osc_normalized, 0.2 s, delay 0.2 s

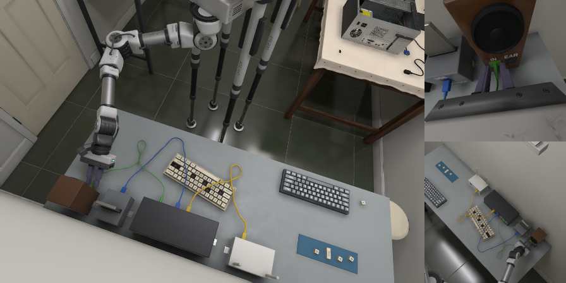R 958 99 54, 75 35 -56, 43 -90 0, 21. Base. Camera 899 544 945, -39 -23 -89, -66 74 10

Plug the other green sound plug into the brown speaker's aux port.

[-0.136, -0.065, 0.210, 0.000, 0.000, 0.000, 0.61, 0.000, 0.000, 0.000]
